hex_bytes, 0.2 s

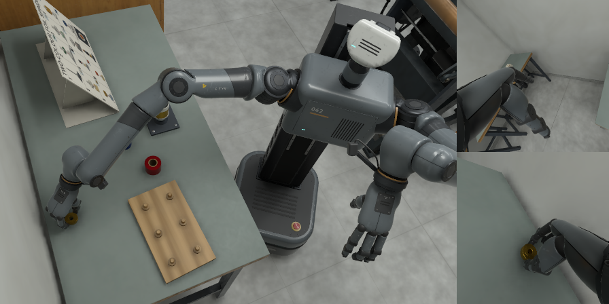R -323 1261 455, 1 100 -1, -54 -1 -84, 17, tips 16 23 124, 26 70 125, 6 44 69, -13 40 60. L 394 823 303, 0 100 0, 21 0 98, 96, tips 17 13 122, 29 -106 123, 6 -107 125, -18 -107 121. Base. Camera 2058, 12 86 50, 99 -14 0

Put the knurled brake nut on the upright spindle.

800800800800800800F8E8008008008008008008008007E87FF80D7E8800800800800800800000800800800800800800800800800800800800800800800
